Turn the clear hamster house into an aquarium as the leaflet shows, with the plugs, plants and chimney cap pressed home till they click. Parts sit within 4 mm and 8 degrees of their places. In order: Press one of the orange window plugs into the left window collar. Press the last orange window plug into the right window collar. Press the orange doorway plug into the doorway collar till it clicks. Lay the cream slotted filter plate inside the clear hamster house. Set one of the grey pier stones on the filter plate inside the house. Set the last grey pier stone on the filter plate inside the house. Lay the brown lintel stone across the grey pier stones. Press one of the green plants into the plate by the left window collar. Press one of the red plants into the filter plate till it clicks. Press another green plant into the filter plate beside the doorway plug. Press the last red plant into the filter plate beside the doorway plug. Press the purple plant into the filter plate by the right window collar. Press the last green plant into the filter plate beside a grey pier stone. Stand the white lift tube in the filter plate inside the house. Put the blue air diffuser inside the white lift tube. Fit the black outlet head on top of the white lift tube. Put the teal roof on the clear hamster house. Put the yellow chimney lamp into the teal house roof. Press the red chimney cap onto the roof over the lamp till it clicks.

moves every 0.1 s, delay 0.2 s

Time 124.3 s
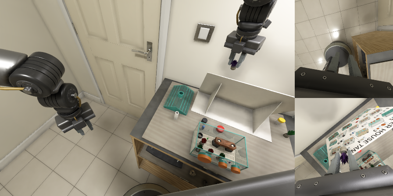C548 R587574365522597504575486435022e602493311 L435614309500600500580500561026e381518300 E491549

R445499462481455498500
R446499460481455500500
R447499460481456503500
R447500459480457504500
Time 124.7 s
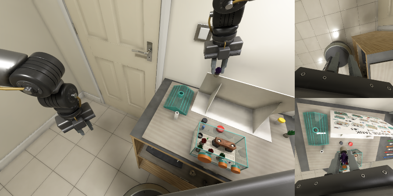C548 R562574349527596494596474505022e586485312 L435615309500600500579500561026e381519300 E491549

R446500459480457505500e465491501 L500500500
R447504461480459506500e466494503
R453518465482464507500e472509513
R463535472486471506500e478523523
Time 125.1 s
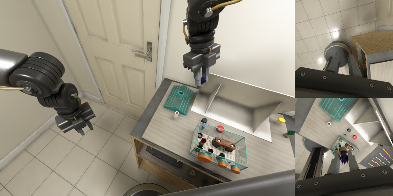C548 R544574335527595485581486557022e572481313 L435615309500600500579500561026e381519300 E491549

R478552485492483505500e485534529
R491561495497493503500
R499565500
R500561500500500501500
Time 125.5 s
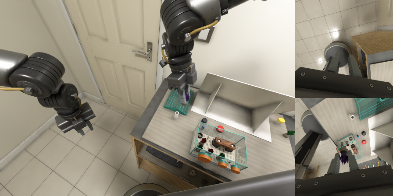C548 R534596327527594479562499579022e565493323 L435615309500600500579500561026e381519300 E491549

R499548500
R499534500
R500516500
hold
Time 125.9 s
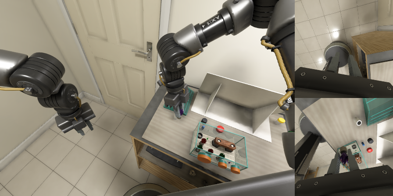C548 R534613327527594479562500579022e563508331 L435615309500600500579500561026e381519300 E491549

R500500500
hold
R500500500
B500500497
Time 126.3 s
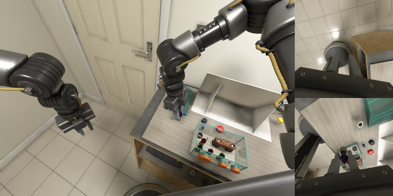C548 R533614327527594479562500579022e562509332 L435615309500600500579500561026e381519300 E491549

B500500487
B500500473
R502500500 B500500460
R503500500 L503500501 B500500449
B500500440
